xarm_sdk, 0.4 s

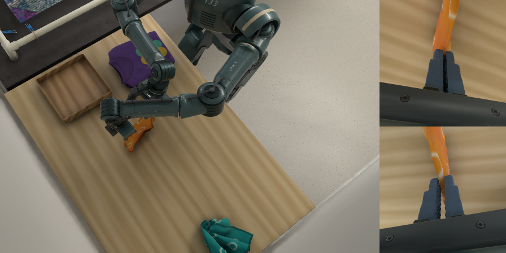R 479 176 957, 41 5 -91, 10 -99 -1, 7. L 574 190 954, -14 -1 -99, -11 99 0, 3. Base. Camera 789 751 2298, -28 -30 -91, -80 60 4
right.set_servo_cartesian([478.6, 176.3, 956.5, -179.6, -24.4, 5.8])
right.set_gripper_position(58)
left.set_servo_cartesian([573.5, 190.4, 953.6, 179.8, -8.2, -173.4])
left.set_gripper_position(20)
base.move(0.0, 0.0, 0.0)

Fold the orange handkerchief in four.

right.set_servo_cartesian([479.3, 160.7, 980.7, -180.3, -25.6, 12.8])
right.set_gripper_position(33)
left.set_servo_cartesian([574.4, 182.5, 978.6, 180.4, -6.7, -166.8])
left.set_gripper_position(3)
